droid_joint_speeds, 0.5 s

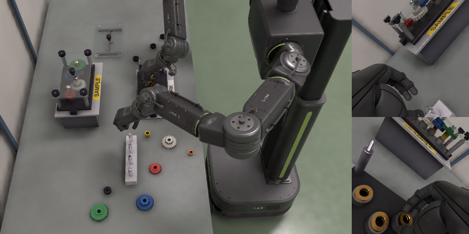R joints 96 18 -114 110 50 -76 110, 497 -8 47, 0 0 -100, 99 -11 0, 18, tips 12 25 105, 20 56 105, 5 56 105, -8 36 47, -18 35 43. L joints 104 57 -113 106 67 -50 49, 569 240 115, 0 0 -100, -99 17 0, 22, tips 13 -22 104, 20 -57 105, 5 -57 105, -8 -34 56, -18 -33 50. Torso joints 708. Base. Camera 457 1000 1173, -3 -60 -80, -100 5 0

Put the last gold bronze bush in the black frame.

[0.14, -0.05, -0.11, 0.00, 0.09, 0.10, 0.06, 0.62, -0.001, -0.018, 0.001, 0.001, 0.010, 0.000, 0.000, 0.011, 0.001, 0.000, -0.001, 0.002, -0.001, -0.001, 0.004, 0.00, 0.00, 0.00, 0.00, 0.00, 0.00, 0.00, 0.72, 0.000, 0.000, 0.000, 0.000, 0.000, 0.000, 0.000, 0.000, 0.000, 0.000, 0.000, 0.000, 0.000, 0.000, 0.000, 0.000, 0.000, 0.000, 0.000]
